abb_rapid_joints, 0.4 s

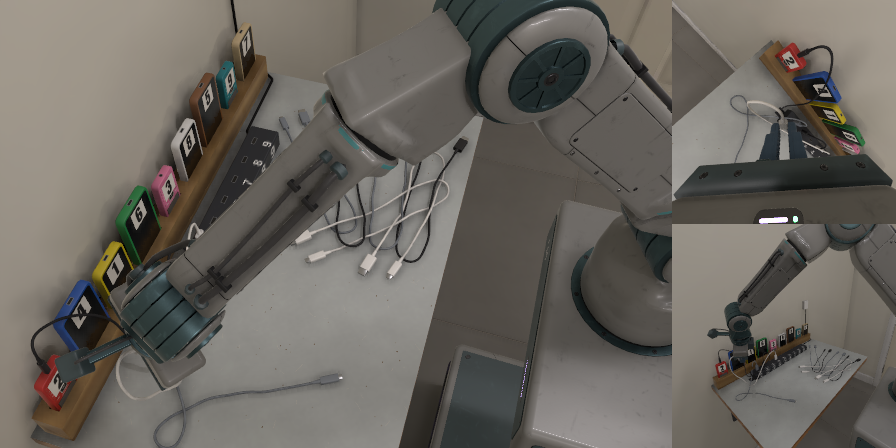R joints -28 36 8 97 -46 40 13, 600 260 167, 43 -17 -89, 72 -52 45, 11. Torso joints 523. Base. Camera 281 528 891, 18 -55 -81, -95 -31 -1
MoveAbsJ [-27.7,36.3,8.4,97.2,-46.0,39.7,12.6], vmax, fine, tool0;
g_MoveTo 10.9;
Set_torso [523.0];
Set_base [0.0,0.0,0.0];

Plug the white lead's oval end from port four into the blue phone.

MoveAbsJ [-28.8,33.3,4.3,100.4,-45.8,31.9,26.2], vmax, fine, tool0;
g_MoveTo 0.1;
